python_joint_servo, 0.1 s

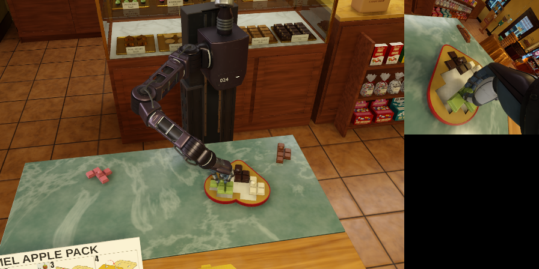R joints 87 57 -100 83 125 -56 -69, 515 -216 54, 4 2 -100, 17 99 3, 10, tips 13 26 104, 20 48 105, 5 50 105, -8 35 47, -18 35 42. Torso joints 643. Camera 1318 -620 1007, -71 29 -64, 38 93 0
arm.servo_j([1.512, 0.989, -1.739, 1.452, 2.182, -0.982, -1.203])
arm.gripper.move(0.010)
arm.move_thumb(0.013, 0.026, 0.104)
arm.move_index(0.020, 0.048, 0.105)
arm.move_middle(0.005, 0.050, 0.105)
arm.move_ring(-0.008, 0.035, 0.047)
arm.move_little(-0.018, 0.035, 0.042)
torso.move(0.643)

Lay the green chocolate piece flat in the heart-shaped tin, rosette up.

arm.servo_j([1.497, 0.984, -1.739, 1.445, 2.179, -0.973, -1.209])
arm.gripper.move(0.000)
arm.move_thumb(0.014, 0.036, 0.101)
arm.move_index(0.019, 0.043, 0.104)
arm.move_middle(0.005, 0.044, 0.103)
arm.move_ring(-0.009, 0.036, 0.046)
arm.move_little(-0.018, 0.035, 0.043)
